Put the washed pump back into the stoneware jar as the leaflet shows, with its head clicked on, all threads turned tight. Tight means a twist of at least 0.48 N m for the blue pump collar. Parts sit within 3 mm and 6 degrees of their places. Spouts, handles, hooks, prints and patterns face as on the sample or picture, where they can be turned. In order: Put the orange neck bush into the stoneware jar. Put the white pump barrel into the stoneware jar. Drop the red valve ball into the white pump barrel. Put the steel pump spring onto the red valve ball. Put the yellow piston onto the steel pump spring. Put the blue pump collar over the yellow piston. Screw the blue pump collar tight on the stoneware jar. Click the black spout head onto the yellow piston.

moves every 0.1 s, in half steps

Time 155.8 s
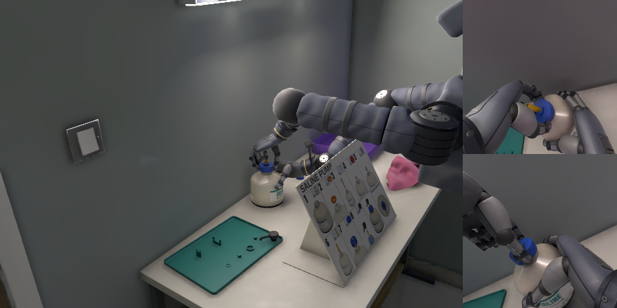C523 R523670584417539459456500590096t515481620i521609622m504609623r488608621l472604602e634607604 L522655583500600499596500472044t516484625i524425626m506425626r489457556l478458551e534575503

Lt500495499i499503499m500504499
Lt500501500i500499500m500499500
Lt500502500i500498500m500498500
Lt500504500i500498500m500498500
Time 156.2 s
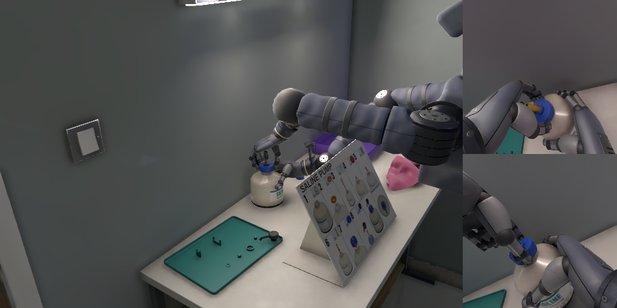C523 R523670584418539459456500590096t514481620i521609622m504609623r488608621l472604602e634607604 L522655583500600499596500472048t516485625i525423626m506422626r489457556l478458551e534575502

Lt500505500i500497500m500497500
Lt500505500i499493500m500494500r500502504l501502503
Lm500494499r500501503l500501503
Lt499501500i499497500m500497500r500502507l501502505
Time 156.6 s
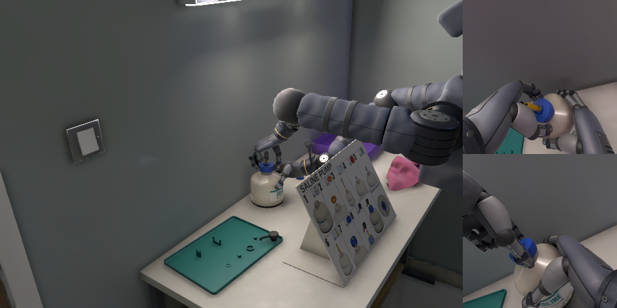C523 R523670584418539459456500590096t514481620i521609622m504609623r488608621l472604602e634608604 L523655583501600499596499472059t516490625i524416626m506416626r490458559l478459553e534575503

L498500501r500500504l500501503
Lm500501500r500500504
L497500500r500500502l500500502
L495500496t500496500i500503500m500505500r500501503l501501504
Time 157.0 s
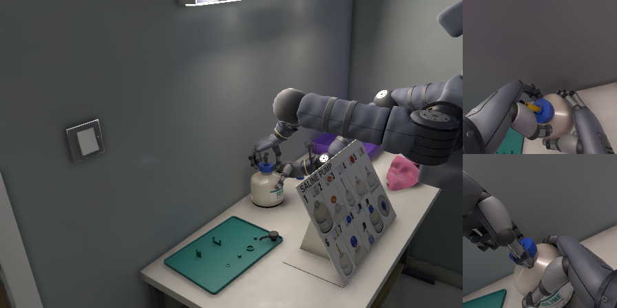C523 R523670584418539459456500590096t514481620i521609622m504609623r488608621l472604602e634608604 L522655583500600499596499472060t515491625i523416626m506416625r490459563l478460556e534575502

L495500496t500495500i500504500m500505500
Lm500505500l501500502
Lt500496500i500504500m500505500r500500501
Lt500501500i500505500m500505500
